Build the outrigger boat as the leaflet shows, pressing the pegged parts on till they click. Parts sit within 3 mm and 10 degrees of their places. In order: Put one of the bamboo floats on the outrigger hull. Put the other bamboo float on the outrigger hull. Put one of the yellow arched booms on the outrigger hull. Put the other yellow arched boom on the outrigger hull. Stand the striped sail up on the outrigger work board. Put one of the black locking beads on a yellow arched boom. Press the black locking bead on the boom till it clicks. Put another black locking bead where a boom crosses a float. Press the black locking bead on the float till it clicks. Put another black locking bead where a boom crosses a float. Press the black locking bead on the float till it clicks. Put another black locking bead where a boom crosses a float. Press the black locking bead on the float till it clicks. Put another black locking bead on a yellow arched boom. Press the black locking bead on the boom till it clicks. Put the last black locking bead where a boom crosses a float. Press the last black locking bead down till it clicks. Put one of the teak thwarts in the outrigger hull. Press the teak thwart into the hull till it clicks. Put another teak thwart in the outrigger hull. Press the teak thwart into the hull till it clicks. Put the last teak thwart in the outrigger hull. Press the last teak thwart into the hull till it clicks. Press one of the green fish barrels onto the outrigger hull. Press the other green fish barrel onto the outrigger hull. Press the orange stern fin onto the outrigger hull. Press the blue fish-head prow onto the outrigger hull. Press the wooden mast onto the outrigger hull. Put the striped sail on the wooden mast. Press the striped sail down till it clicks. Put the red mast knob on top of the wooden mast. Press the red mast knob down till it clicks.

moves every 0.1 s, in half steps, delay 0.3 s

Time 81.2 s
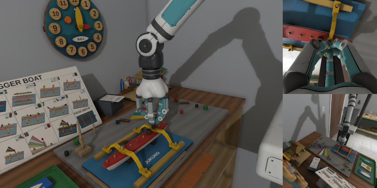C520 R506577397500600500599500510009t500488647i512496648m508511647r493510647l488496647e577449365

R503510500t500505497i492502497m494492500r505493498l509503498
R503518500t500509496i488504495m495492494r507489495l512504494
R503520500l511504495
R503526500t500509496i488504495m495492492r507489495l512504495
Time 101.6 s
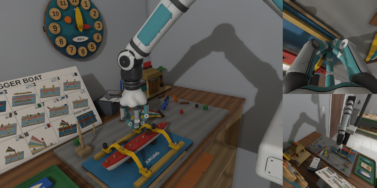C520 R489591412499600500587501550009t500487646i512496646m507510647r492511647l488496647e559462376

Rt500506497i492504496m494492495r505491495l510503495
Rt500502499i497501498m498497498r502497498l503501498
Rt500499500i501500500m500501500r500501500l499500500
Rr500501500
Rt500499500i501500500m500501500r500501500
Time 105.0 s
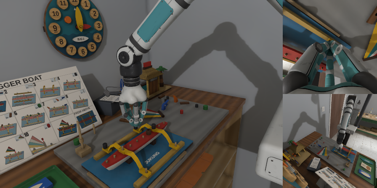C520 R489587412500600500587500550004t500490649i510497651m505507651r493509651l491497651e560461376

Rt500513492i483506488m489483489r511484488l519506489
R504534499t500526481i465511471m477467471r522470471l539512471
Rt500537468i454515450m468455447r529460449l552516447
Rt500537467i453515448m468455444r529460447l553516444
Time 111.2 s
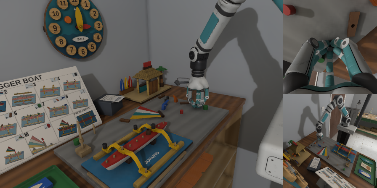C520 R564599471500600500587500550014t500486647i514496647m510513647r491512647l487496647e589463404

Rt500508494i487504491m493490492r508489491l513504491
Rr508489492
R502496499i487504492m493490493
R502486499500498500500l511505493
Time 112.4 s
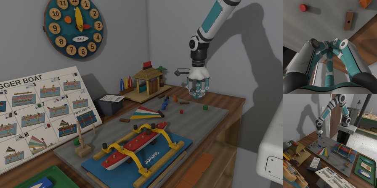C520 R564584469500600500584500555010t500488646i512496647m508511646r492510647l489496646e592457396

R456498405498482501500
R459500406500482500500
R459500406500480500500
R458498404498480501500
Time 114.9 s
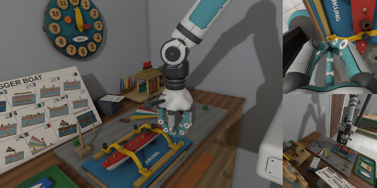C520 R522582382500600500540500592010t500488646i512496647m508511646r492510647l489496646e588445358

R505520504
R504520502
R503520500498500501500
R503520500
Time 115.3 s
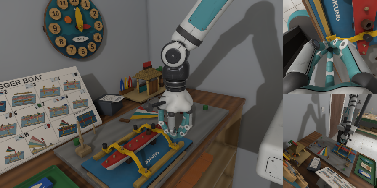C520 R523584382500600500540500592010t500488646i512496647m508511646r492510647l489496646e587446359

R503520500
R503518500
R503516500
hold
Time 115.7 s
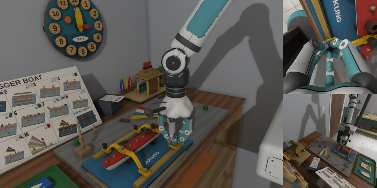C520 R523588382500600499540501592010t500488646i512496647m508511646r492510647l489496646e583447360

hold
hold
Rt500508495m493491494
hold
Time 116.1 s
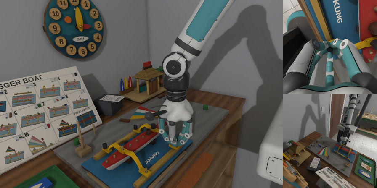C520 R523591382499600499540501592010t500488647i512496646m509511646r492510647l489496646e581448361

hold
Rt500506497i490503495m495494496r505492495l508505495
Rt500502499i497501498m498498499r502497498l503502498
Rt500499500i501500500m501500500r500501500l499500500
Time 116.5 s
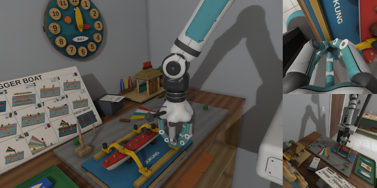C520 R523591382500600499540501592010t500488646i512496646m509511646r492510647l489496646e581448361

hold
R503498500t500499500m500501500r499501500l499500500
Ri500500499m500501500
Rt500497499i502499499m501503499r498502499l497499499
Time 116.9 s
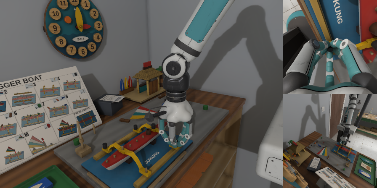C520 R523591382500600499540501592012t500487647i514496647m509512646r492511647l488495647e581448361

Rt500496499i504499499m502503499r498503499l496499499
Rt500497500r498503500l497499500
Rm501501501l497499501
R503496500i501500501m500500501
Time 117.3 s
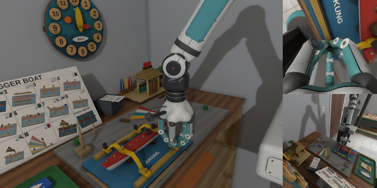C520 R523591382500600499540501592015t500485647i515495647m510513646r491512647l487495647e581448361

R503488500m499499501l499500500
R503478500
R503474500i499500500m499500500
R502474503l499500500
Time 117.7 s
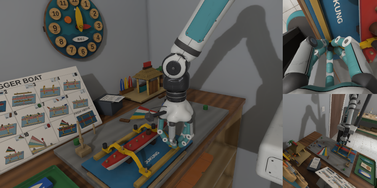C520 R523591382500600500540501592021t500482647i518495646m512515646r489514646l483494647e581447361

R502484503
hold
hold
Rt500502500i498500500m500499500r501499500l501501500
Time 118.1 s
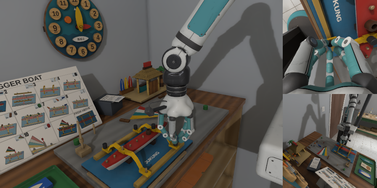C520 R523586382500600500540501592020t500482647i518495647m510515646r489514647l483494646e585446359

Rt500505500i495501500m498496500r503496500l504502500
Rt500505500
Rt500505500i495502500m497496500r503496500l505501500
Rt500505500i495502500m497496500r503496500l505501500
Rt500505500i495502500m497496500r503496500l505501500
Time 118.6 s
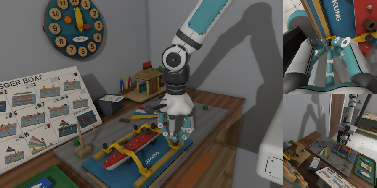C520 R523586383500600500540501592018t500484647i516495647m510514646r490514647l483495647e585446359

Rt500506500i494502500m497496500r504496500l505502500
Rt500506499i492502501m496495499r504494500l506502499
Rt500506499i492502501m495494501r505493501l508502501
R502506499t500505497i491502498m495493500l509503500
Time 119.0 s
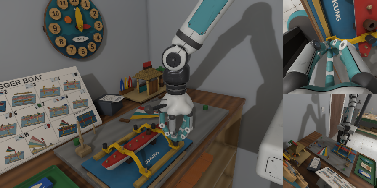C520 R523586383500600499540501592008t500489647i512497648m507510647r493510647l488496647e585446359

R502514499t500509496i487504495m494492494r506491494l509503494
R503520500r507491494l509503493
R503524500m495492493r507491494l509503493
R504528499t500511494i484504492m493489492r509488492l513504492
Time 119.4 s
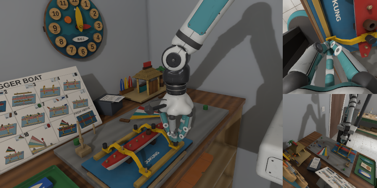C520 R523586383500600500540501592005t500490649i510497652m506509651r494509652l489497651e585446360

R506532501500500497500t500510495
R506534501
Rm494489493
Ri486503493
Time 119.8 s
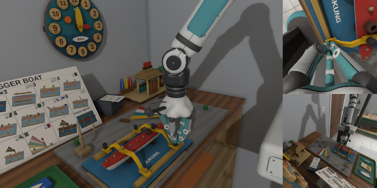C520 R522588382498600500540501592004t500492648i508499651m505510649r494509651l489497649e583446360

hold
R506530501t500509495l512503493
R506512501t500503496i492501496m498494495r506493494l507501494
R507490502t500492499i504497498m504502498r499503496l497498497
R505468506t500483500i515494498m508508498r492511497l490496498
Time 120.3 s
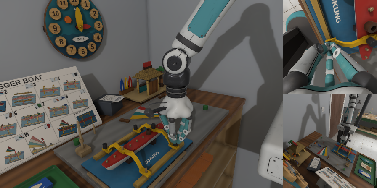C520 R522588382498600500540500592003t500493648i508499651m505510648r493508651l489498649e583447360

R505452516500502500500t500487499i513495496m507509499r493510497l489496499
R506454548
R506464578500504500500
R506480598
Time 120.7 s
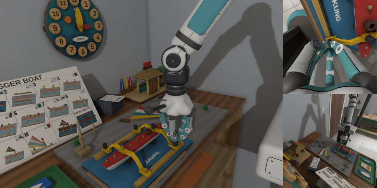C520 R523585383500600500540500592012t500485647i511497650m508511647r492510648l487496647e586446359

R507494605500504500500r499501500
R507500605502506499500
R507500605502506499500
R507500605502506499500
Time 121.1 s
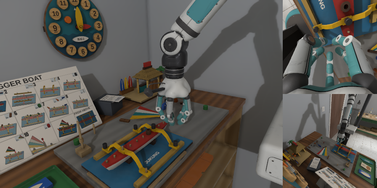C520 R524577398499600500542501591029t500477646i521493647m513518646r487518646l478493647e589445362

R508498607500506500500
R508498607501506502500
R507500605503506500500
R507500605502506499500
